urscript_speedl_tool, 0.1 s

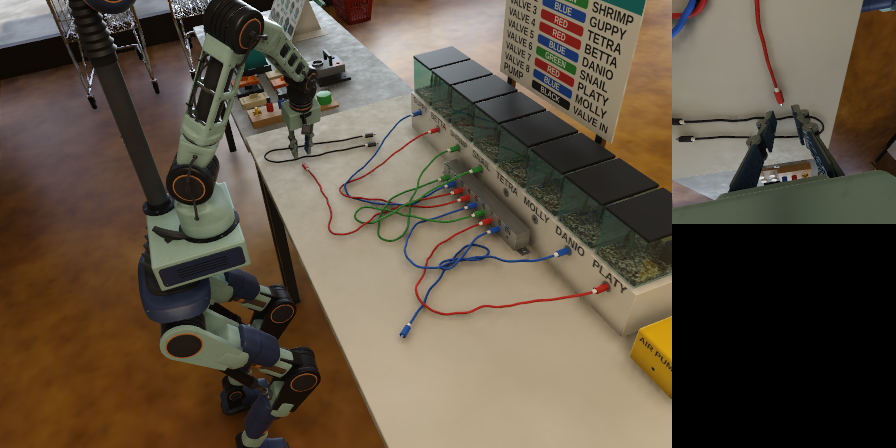R -194 857 1416, -15 95 29, -89 0 -45, 30. Base. Camera 929, -7 63 77, 99 10 0

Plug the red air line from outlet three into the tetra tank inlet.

speedl(in_tool([0.027, -0.001, 0.057, -0.02, 0.01, 0.07]), a=5)
rq_move(200)
set_base([0.000, 0.000, 0.00])
